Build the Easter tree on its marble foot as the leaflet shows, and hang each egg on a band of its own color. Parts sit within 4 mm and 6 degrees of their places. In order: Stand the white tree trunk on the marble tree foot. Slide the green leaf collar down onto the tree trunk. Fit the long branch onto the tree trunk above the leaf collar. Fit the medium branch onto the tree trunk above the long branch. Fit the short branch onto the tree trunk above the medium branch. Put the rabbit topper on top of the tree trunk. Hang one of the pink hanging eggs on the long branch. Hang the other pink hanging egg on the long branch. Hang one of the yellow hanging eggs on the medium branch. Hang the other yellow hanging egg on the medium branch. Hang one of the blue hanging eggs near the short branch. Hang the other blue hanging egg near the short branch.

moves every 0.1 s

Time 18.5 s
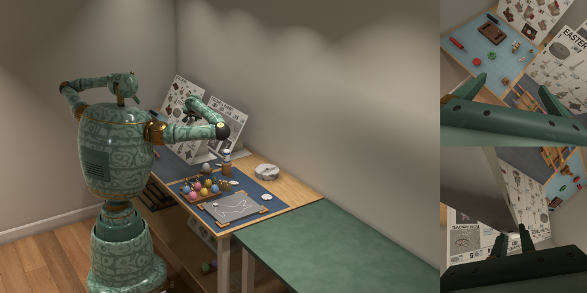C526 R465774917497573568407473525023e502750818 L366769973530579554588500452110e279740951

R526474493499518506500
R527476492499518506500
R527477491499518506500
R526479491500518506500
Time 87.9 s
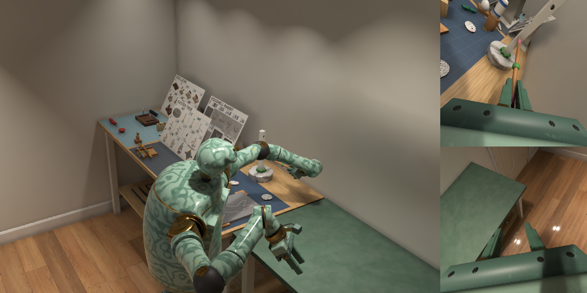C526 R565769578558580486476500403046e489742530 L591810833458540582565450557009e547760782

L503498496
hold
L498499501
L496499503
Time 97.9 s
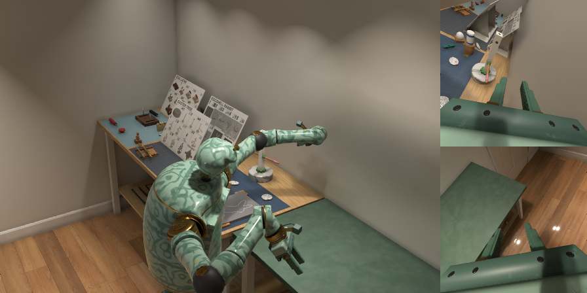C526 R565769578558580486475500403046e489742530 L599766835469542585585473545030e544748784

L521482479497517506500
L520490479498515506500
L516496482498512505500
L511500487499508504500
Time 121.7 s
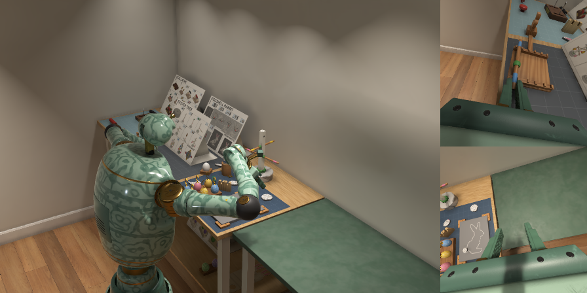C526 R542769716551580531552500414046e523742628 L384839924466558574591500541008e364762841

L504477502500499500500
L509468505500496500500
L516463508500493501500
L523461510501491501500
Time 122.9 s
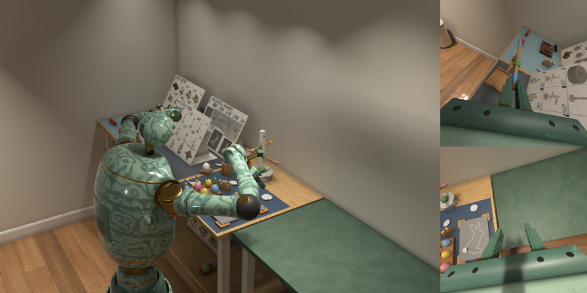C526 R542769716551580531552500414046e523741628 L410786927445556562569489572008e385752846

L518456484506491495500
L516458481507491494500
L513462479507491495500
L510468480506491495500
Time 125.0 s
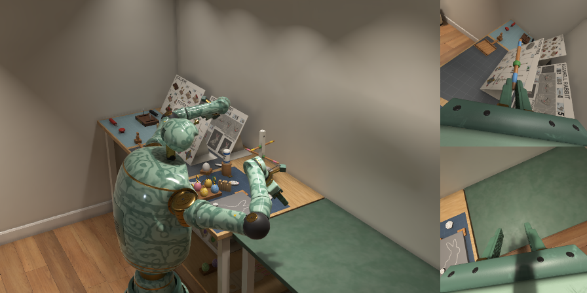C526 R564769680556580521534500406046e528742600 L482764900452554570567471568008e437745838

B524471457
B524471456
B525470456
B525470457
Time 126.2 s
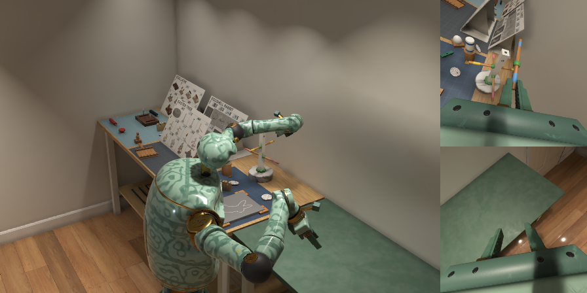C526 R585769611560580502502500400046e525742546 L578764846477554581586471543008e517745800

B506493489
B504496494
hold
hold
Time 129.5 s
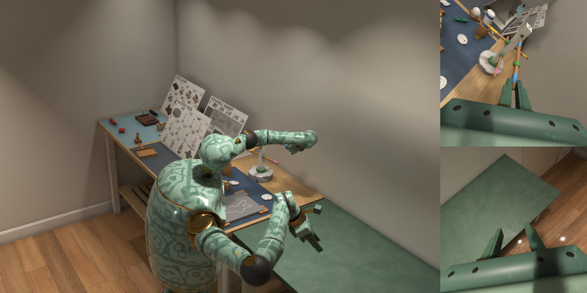C526 R585769608560580501501500400046e524741543 L588780837467552579563450559008e534749790

L498500502
L497500503
L497499503501500501500
L496500504
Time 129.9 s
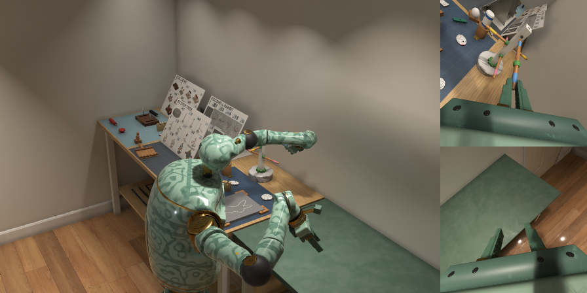C526 R585769608560580501501500400046e524741543 L587780838467550580564450559008e533749790

L496500505501500501500
L496500505501500501500
L496500504
L496500504
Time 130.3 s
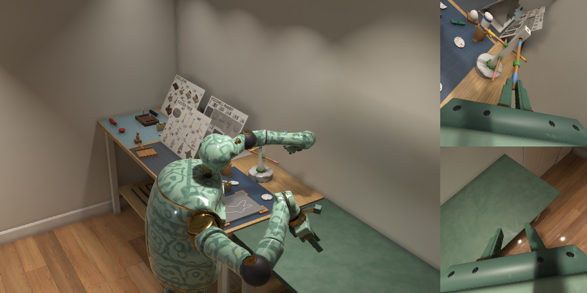C526 R585769608560580501501500400046e524741543 L586781840466549580564450558008e532750791

L496499504
L496499504
L496499504501500500500
L496499504
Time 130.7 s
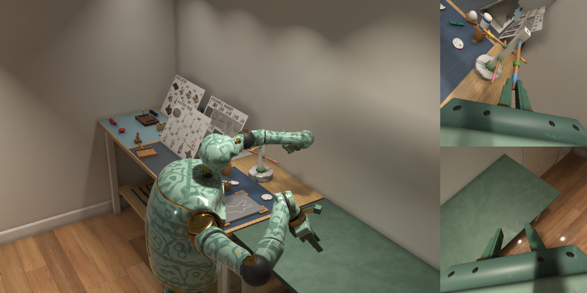C526 R585769608560580501501500400046e524741543 L584781841466549580565450558008e530750792

L497500503
L497499502
L497499502
hold
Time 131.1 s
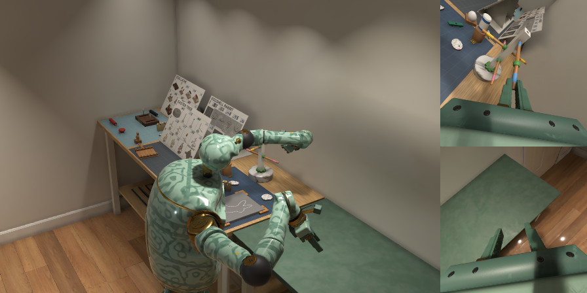C526 R585769608560580501501500400046e524741543 L583781843466549580565450558008e529750793

hold
hold
L495499505500500500509
L490499510
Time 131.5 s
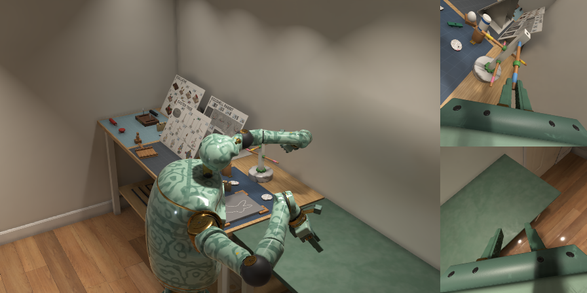C526 R585769608560580501501500400046e524741543 L582781843466549580565450558009e528750794

L486499515
L484499518
L482499520
L482500520500501500509
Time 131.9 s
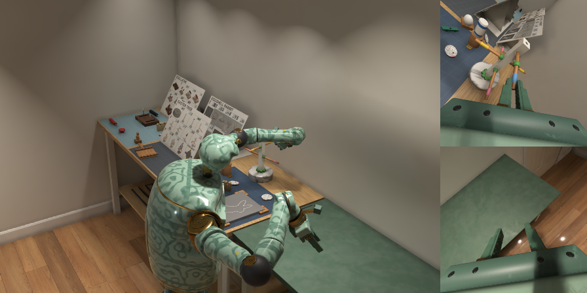C526 R585769608560580501501500400046e524742543 L574781852466549580565450558009e522751798

L483500519
L485499516
L489499511
L493499507
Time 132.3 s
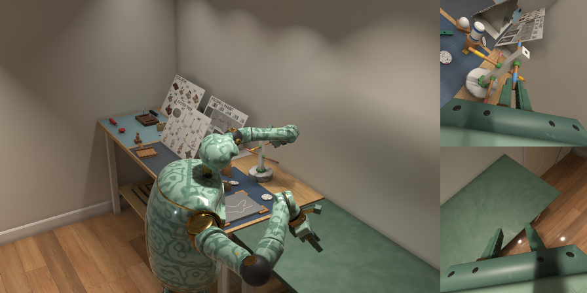C526 R585769608560580501501500400046e524742543 L569781858467549580565450557009e516752801

hold
hold
hold
L499500501500500500520
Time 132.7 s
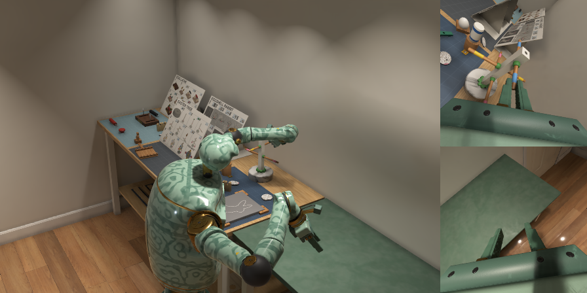C526 R585769608560580501501500400046e524742543 L568781858467549580565450557009e515752801

hold
hold
L500499499
L501497496
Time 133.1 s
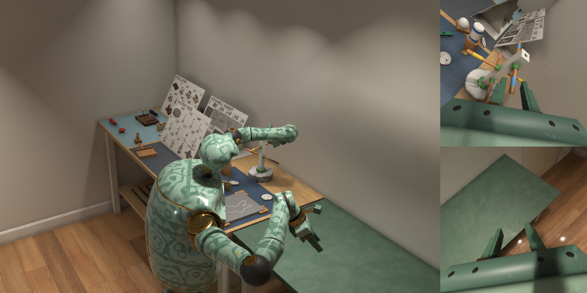C526 R585769608560580501501500400046e524741543 L568780859467549580565450557029e515752801

L503494492
L505490486500500501500
L508485480499501501500
L508481482496503502500e507488496
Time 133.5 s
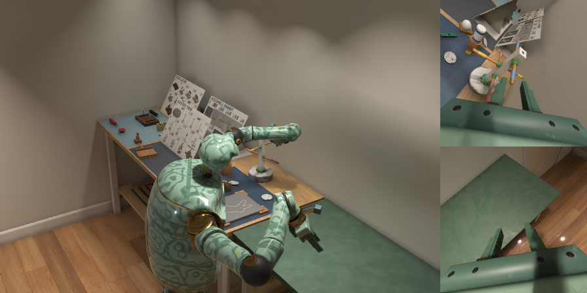C526 R585769608560580501501500400046e524741543 L571776852467550580567452557029e517750800

L507478490492506505500e504486496
L505479496489509507500e502490498
L504482498487511507500
L504484497487512507500
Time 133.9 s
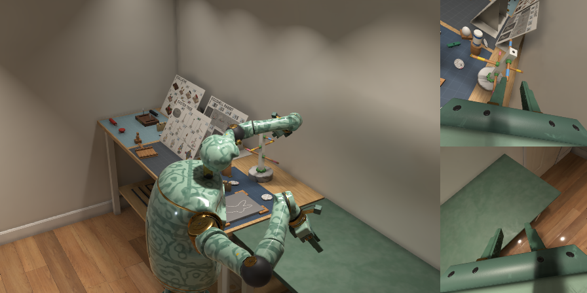C526 R585769608560580501501500400046e524742543 L574767850472561574578469554029e518746799

L501487496488512507500
L499491496489511506500
L501494496490511505500
L501497496492509504500
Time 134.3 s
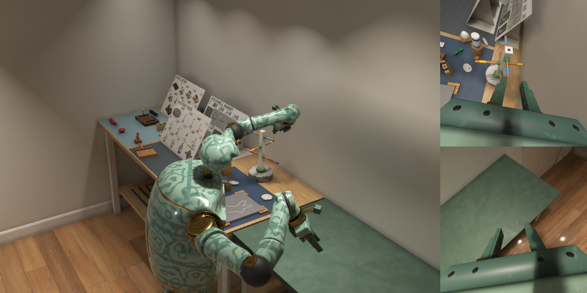C526 R585769608560580501501500400046e524742543 L574764848478570568588484545029e517744799

L500498497495506503500
L499499499497503502500
hold
hold
hold
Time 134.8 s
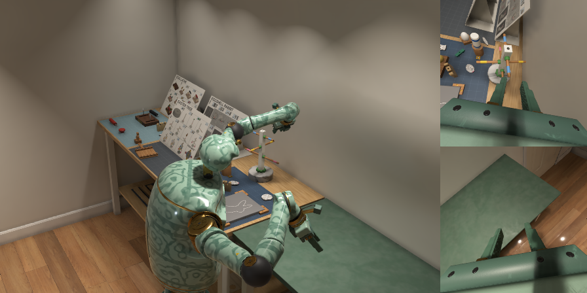C526 R585769608560580501501500400046e524742543 L574764847479573565591489541029e517743799

hold
B499502501
B497505503
B495509506
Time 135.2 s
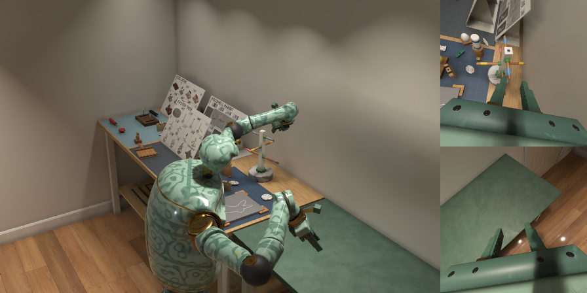C526 R585769610560580501501500400046e524742544 L573764849479573565590489542029e516743800

B493513508
B491517510
B489521513
B487524515
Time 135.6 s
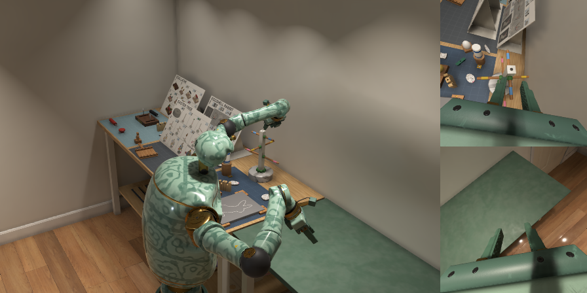C526 R583769620560580503504500400046e524742553 L564764859477573564589489544029e508743809

B485527517
B483530519
B481533521
B480536522
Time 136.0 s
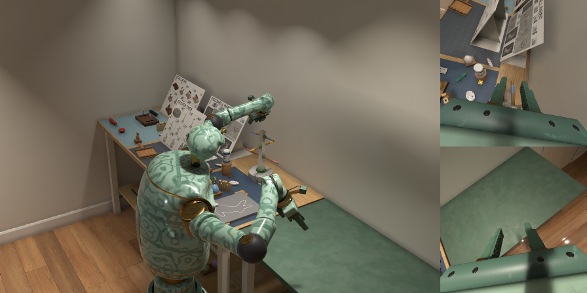C526 R577769644559580507511500401046e523742570 L542764881473573562586489550029e492743825

B479539524
B477540525
B476542526
B476543527
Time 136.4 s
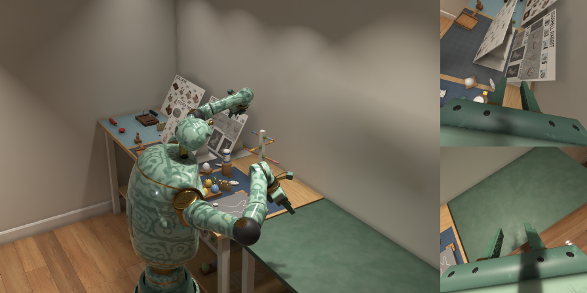C526 R567769671559580511519500402046e520742593 L514764904468573560582489557029e470743844

B475544528
B474546529
B473546529
B474546529
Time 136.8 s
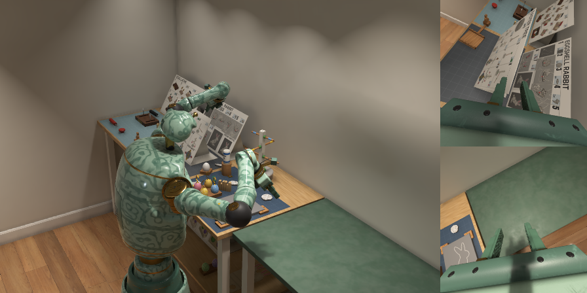C526 R555769700558580516527500404046e514742618 L481764928463573557576489564029e442743864

B474546529
B474546529
B475545528
B475544527
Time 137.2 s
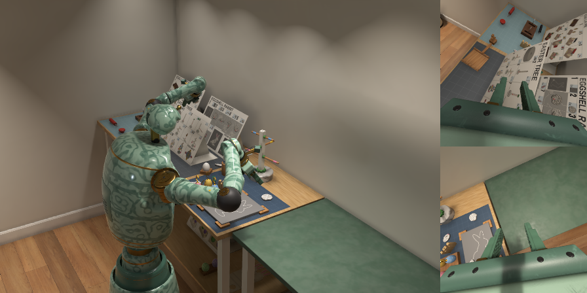C526 R542769725556580521535500406046e507742643 L450764946459573554571489570029e413743881

B476542526
B477540526
B478538525
B480536523
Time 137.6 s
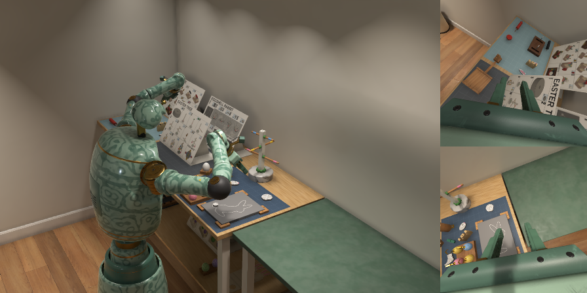C526 R524769751554580526543500410046e498742664 L414764964454573550565489576029e385743894

B481534521
B483531519
B485528517
B486525515
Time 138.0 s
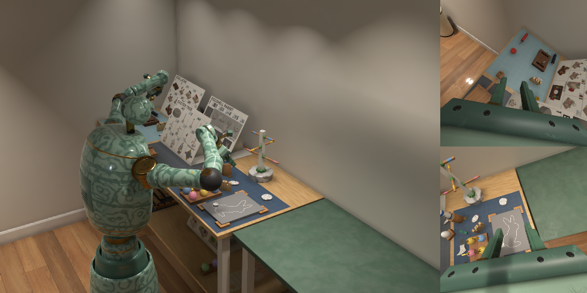C526 R512769768553580529548500412046e490742680 L389764974451573547560489579029e364743903

B488521513
B490518511
B492514509
B495510507
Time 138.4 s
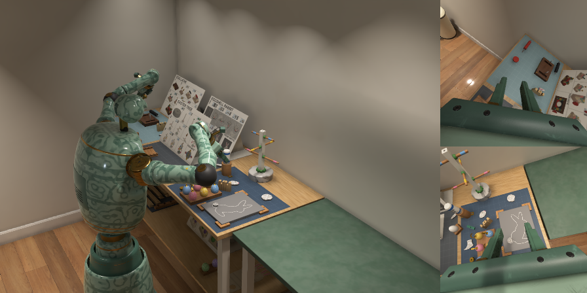C526 R505769776552580530550500414046e485742689 L376764978450573546558489581029e351743908

B497507504
hold
hold
hold
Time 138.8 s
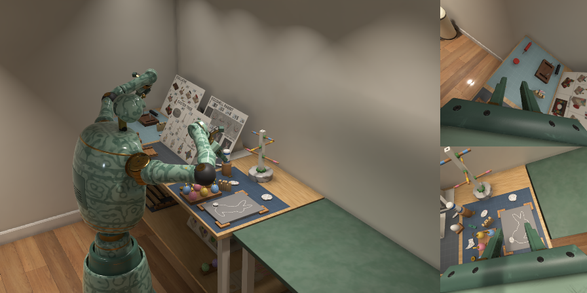C526 R503769778551580531551500414046e484742691 L373764979449573545557489581029e349743909

hold
hold
L500505501499501500500
L502513503497503500503
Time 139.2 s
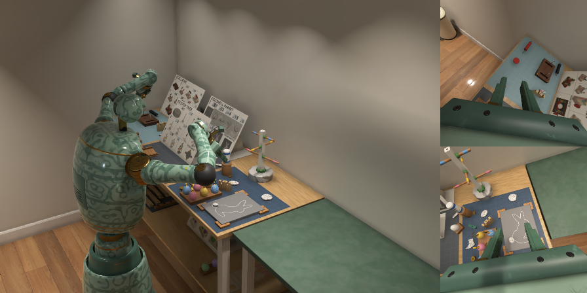C526 R504769777551580531551500414046e484742691 L374765980450574545558490581031e349744909

L504526506493507499500
L506537509491510498500
L506545510490511498500
L506549510489512498503
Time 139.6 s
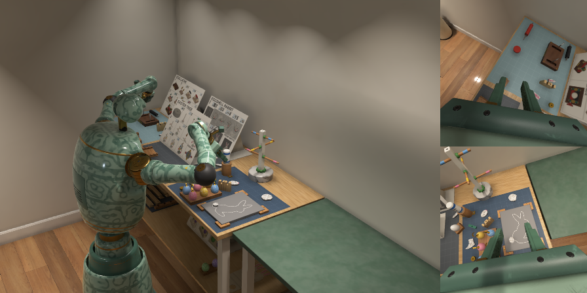C526 R504769778551580531551500414046e484742691 L376783983458581540569500572035e350748909

L505552508489513498500
L503553506490514497500
L502552504491514496500
L500551502493513496500
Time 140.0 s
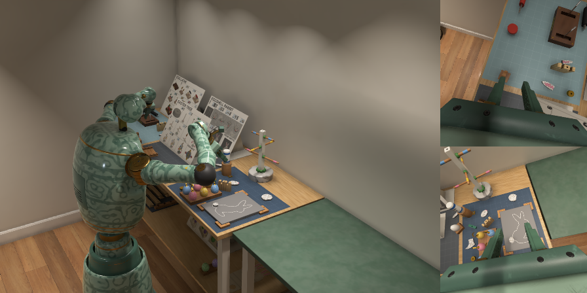C526 R504769778551580531551500414046e484742691 L377806986468588535582507557035e350756910

L493543494497512495500
L488532486500512493500
L487519485501509494500
L491510489501505496500
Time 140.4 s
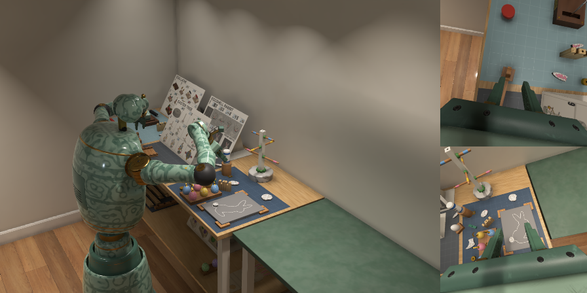C526 R503769777551580531551500414046e484742691 L373819981480590538590501544035e336760908

L496504494
hold
hold
hold
hold
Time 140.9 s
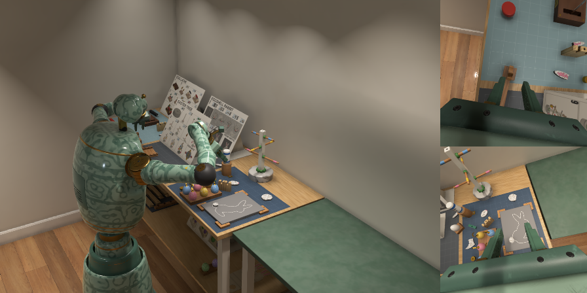C526 R504769778551580531551500414046e484742691 L372820980482591538590500543035e333760907

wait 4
L499500500
hold
hold
L499499500
hold
L499500500
L498505502
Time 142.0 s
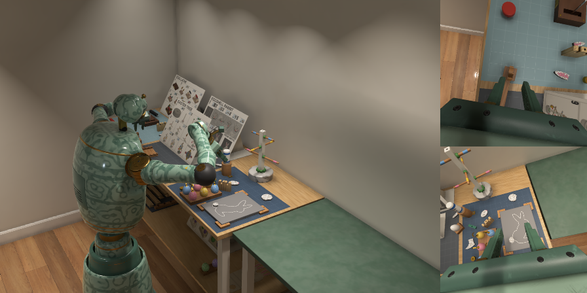C526 R504769778551580531551500414046e484742691 L372820981482591538590500543035e333760907

L496512504
L492522506500501500500
L490529508
L491528509500501500500e508504502
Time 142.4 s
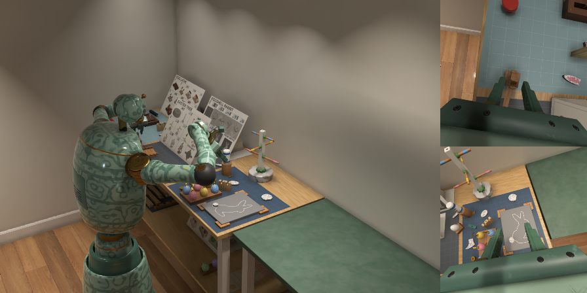C526 R504769778551580531551500414046e484742691 L368831984482591538591501542035e335762907

L494523508
L497514505
L498508502
L499503501
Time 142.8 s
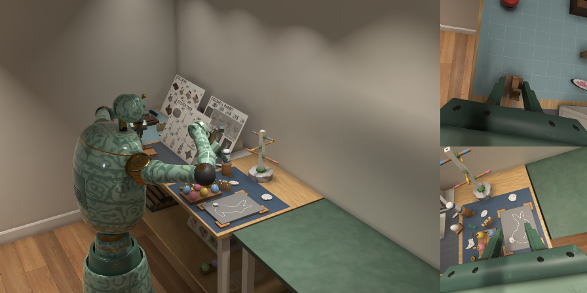C526 R504769778551580531551500414046e484742691 L367836986482591538591500542035e338763908

L500502500
hold
hold
L499500500500500500464
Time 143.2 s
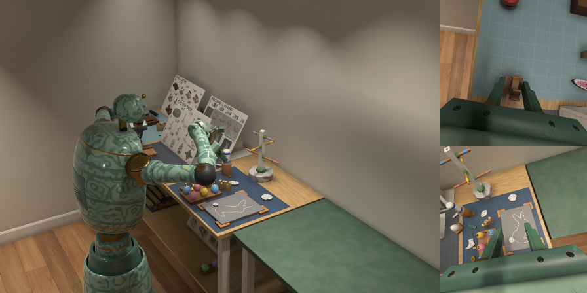C526 R504769778551580531551500414046e484742691 L367837986482591538591501541035e338764908

hold
hold
hold
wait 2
L500493500
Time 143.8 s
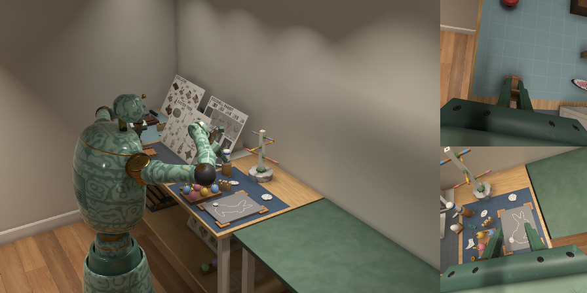C526 R504769777551580531551500414046e484742691 L367837986482591538591501541012e338764908

L500485500
L500475500
L501468500499498500500
L506466503497492502500
